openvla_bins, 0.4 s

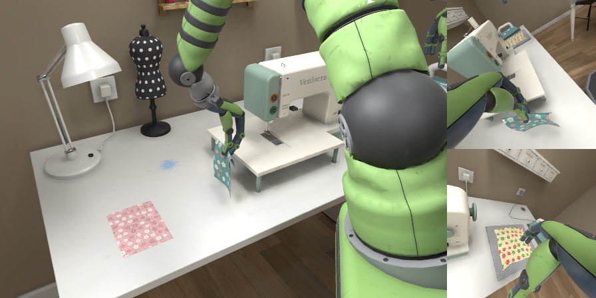R 594 -257 985, 1 86 51, 26 -50 83, 118, tips 15 -28 141, 23 110 144, 6 110 144. L 11 1 915, -1 88 47, -79 28 -54, 0, tips 14 -34 146, 23 -45 144, 7 -46 144. Camera 608, -1 -86 -51

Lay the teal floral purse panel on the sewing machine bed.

128 128 128 128 128 128 255 128 128 128 128 128 128 128 128 128 130 127 129 128 138 134 0 128 128 128 128 128 128 128 128 128
